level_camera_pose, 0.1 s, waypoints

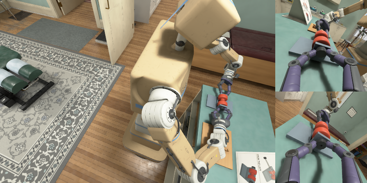R 559 745 376, 50 18 85, 75 -57 -32, 20, tips 0 -19 145, 0 18 146. L 616 745 505, -45 19 -87, -85 -40 35, 21, tips 0 19 145, 0 -18 146. Base. Camera 1656, 2 82 57, 100 -2 0
R640686344550518585575443468020t500500500i500500500 L654686376455519413415460535021t500500500i500500500 B500500500

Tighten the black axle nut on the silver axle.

R640687344537522590592503462006t500521490i500469485 L653686377467520408410524537007t500479491i500532484 B500500499
